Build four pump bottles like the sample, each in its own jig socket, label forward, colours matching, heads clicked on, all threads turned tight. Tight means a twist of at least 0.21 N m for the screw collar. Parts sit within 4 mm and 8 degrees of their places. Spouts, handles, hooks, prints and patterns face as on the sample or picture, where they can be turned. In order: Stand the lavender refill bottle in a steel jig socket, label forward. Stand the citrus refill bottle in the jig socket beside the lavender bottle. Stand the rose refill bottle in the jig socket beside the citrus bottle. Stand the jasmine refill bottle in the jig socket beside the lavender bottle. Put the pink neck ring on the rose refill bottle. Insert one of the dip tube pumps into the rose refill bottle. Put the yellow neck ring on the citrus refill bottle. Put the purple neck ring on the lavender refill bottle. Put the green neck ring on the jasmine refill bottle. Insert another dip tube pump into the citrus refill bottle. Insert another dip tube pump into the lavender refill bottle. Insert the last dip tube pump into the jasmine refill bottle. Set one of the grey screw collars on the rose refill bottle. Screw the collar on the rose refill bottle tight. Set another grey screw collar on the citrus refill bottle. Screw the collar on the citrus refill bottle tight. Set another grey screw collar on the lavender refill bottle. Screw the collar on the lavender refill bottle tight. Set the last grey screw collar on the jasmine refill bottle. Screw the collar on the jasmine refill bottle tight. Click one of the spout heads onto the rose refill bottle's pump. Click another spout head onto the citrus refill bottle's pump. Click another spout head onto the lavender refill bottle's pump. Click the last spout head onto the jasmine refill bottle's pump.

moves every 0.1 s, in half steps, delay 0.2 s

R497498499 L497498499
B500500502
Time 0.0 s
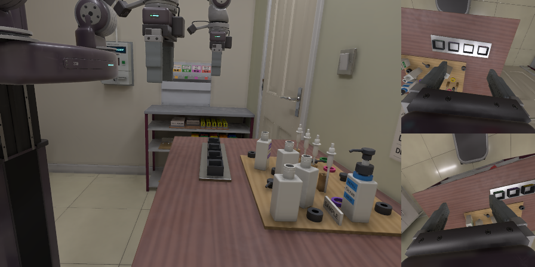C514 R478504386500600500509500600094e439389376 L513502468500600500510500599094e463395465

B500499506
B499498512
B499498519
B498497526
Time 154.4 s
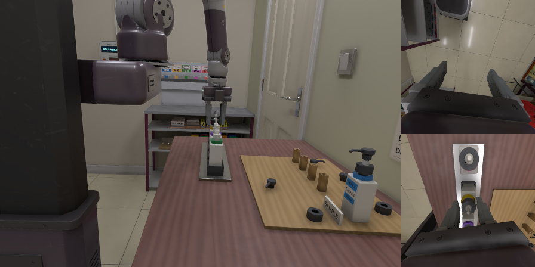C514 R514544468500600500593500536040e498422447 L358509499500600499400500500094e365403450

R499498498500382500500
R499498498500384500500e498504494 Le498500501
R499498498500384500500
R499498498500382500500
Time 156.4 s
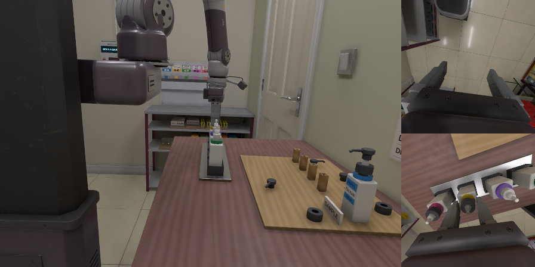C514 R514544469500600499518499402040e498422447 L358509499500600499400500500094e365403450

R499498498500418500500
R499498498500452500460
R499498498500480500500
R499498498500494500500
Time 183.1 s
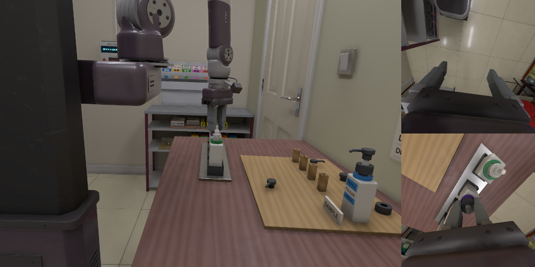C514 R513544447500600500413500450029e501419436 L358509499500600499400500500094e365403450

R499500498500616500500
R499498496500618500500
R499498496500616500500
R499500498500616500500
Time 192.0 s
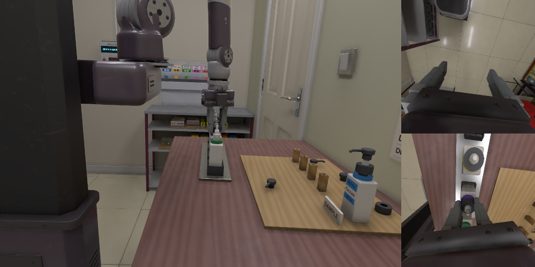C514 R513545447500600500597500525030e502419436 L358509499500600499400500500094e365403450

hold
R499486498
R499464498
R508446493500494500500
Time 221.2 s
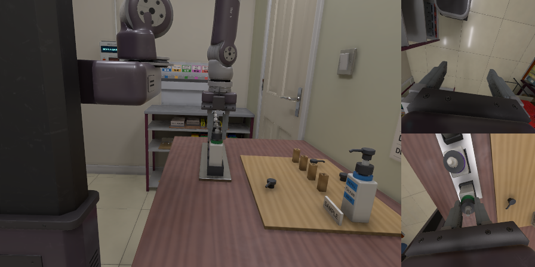C514 R512545426499600500600501498029e509418424 L358509499500600499400500500094e365403450

hold
hold
R499498498500496500515
hold
hold
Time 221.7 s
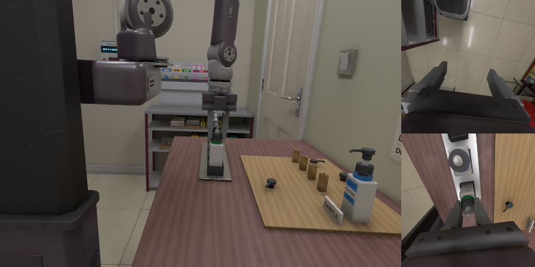C514 R512545426499600500600501499043e508418423 L358509499500600499400500500094e365403450

hold
R497490497
R497468497
R502450495500486500500e485452491 Le502500499
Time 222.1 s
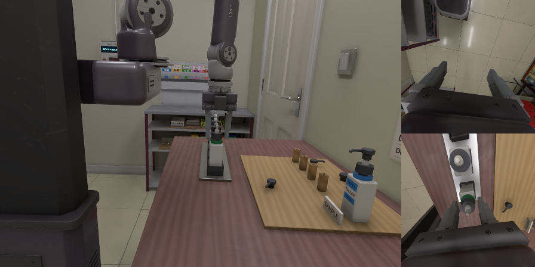C514 R512544426499600500600501500044e508417423 L358509499500600499400500500094e365403450

R510440492500456500500
R522448485500432500500
R537470474500426500500
R551488466498424501500
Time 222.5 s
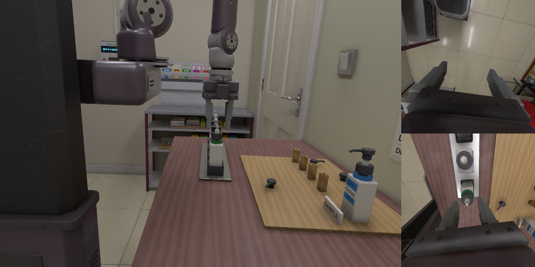C514 R513534425500600500598500521044e507406421 L358509499500600499400500500094e365403450

R560506463498414501500
R562520462498408501493
R559528463499412498500
R551530466499418498500
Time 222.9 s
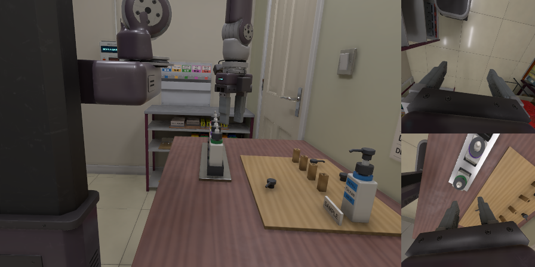C514 R526534418499600500561501579037e518407415 L358509499500600499400500500094e365403450

R541528473500430500500
R529522480500448500500
R525514488500460500500
R525512488500464500500
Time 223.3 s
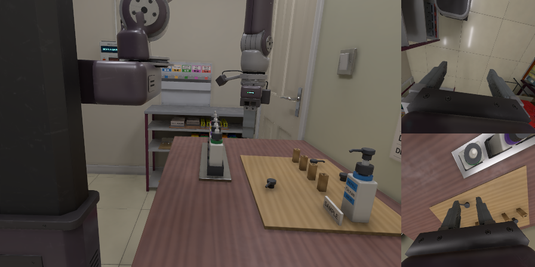C514 R534540413499600500519500598037e526414411 L358509499500600499400500500094e365403450

R523514488500464500500
R524518486501458502500
R535532479501438502500e525536481 Le500500500
R543548474500418500500e527552481
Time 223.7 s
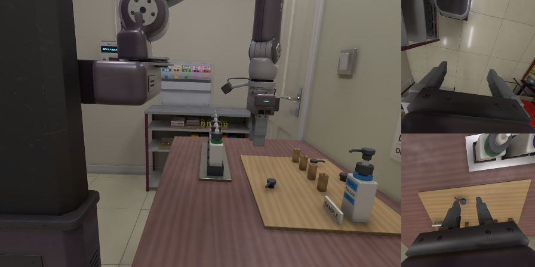C514 R539544411500600500490500600037e531418408 L358509499500600499400500500094e365402451

R540556475500412500500e523560482
R533548480500420500500e521552483
R521538487500440500500e517542489 Le499498503
R510524494500460500500e511528491
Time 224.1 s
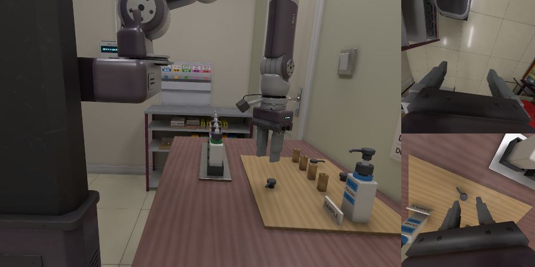C514 R547557405500600500432500573037e538430405 L358509499500600500400500500094e365403450

R506510498500478500500e506512498
hold
hold
hold
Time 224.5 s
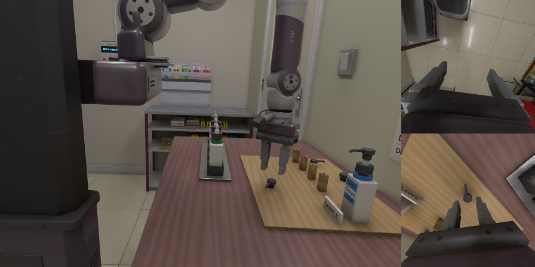C514 R549560405500600500419500559037e540434404 L358509499500600499400500500094e365403450

hold
hold
R498496501
hold
hold
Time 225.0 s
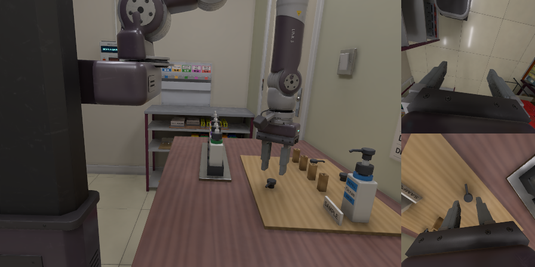C514 R549560405500600500419500559037e540433404 L358509499500600499400500500094e365403450

R497500499
R497510497
R497522497500502500500
R497530497
R494534496
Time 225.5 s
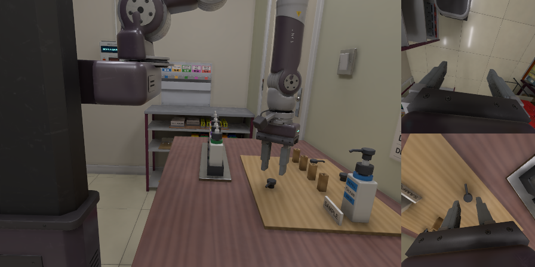C514 R549563404500600500419500559037e541436404 L358509499500600499400500500094e365403450

R497530497
R497522499
R497512499
R497506499
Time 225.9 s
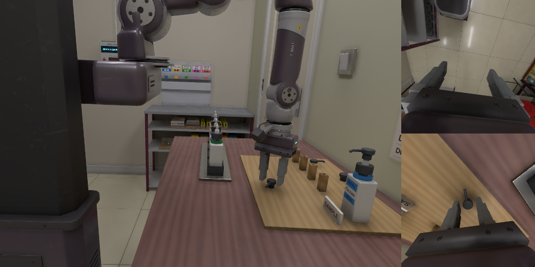C514 R549569404499600500420499560037e543442403 L358509499500600499400500500094e365403450

R499502498
Re488504498
Re487502499
R497498499500500500463e471504503
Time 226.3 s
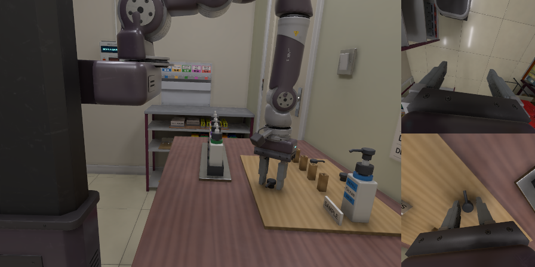C514 R548571404500600500420500559037e543443403 L358509499500600499400500500094e365403450

Re473504502
Re473504502
Re473504502
Re473504502
